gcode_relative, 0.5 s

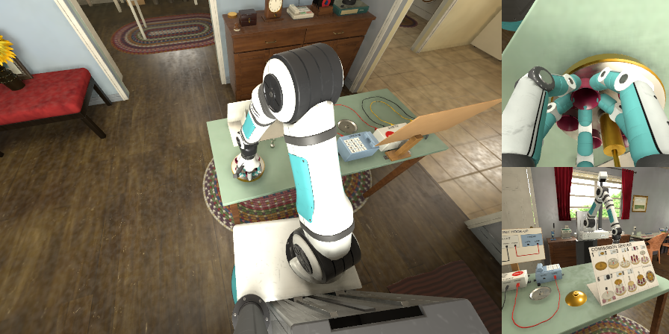R 462 137 53, 0 0 -100, 100 -2 0, 29, tips 0 -22 146, 21 -7 146, 13 18 146, -14 18 146, -21 -7 146. Base. Camera 11 180 836, 52 -6 -85, -12 -99 0

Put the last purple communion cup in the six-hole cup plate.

G91 G1 X0.4 Y-0.3 Z-6.7 A0.2 B-0.2 C-0.3 S30.9
M100 (thumb) 0.0 -4.6 1.5
M100 (index) 6.2 -1.6 2.4
M100 (middle) 4.7 6.6 3.2
M100 (ring) -4.2 4.9 2.4
M100 (little) -9.0 -2.3 3.9
